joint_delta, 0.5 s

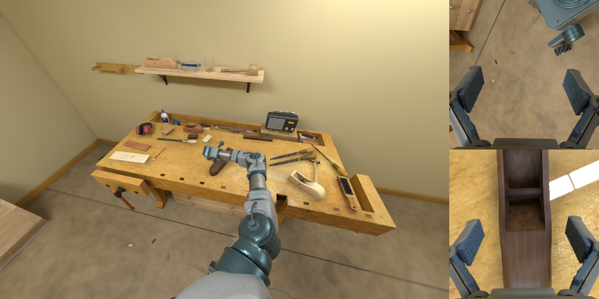R joints 61 66 -77 72 -134 79 105, 472 -670 965, 0 -60 -80, -100 1 0, 96. L joints -50 -5 27 128 53 -82 22, 104 235 813, 24 -52 -82, -73 46 -51, 94. Torso joints 487. Base. Head -55 45. Camera 31 -71 1793, 40 -58 -70, -82 -57 0

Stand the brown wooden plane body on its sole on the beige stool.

R474478496445495450496500 L500500500500500500500500 B500500500 E500500
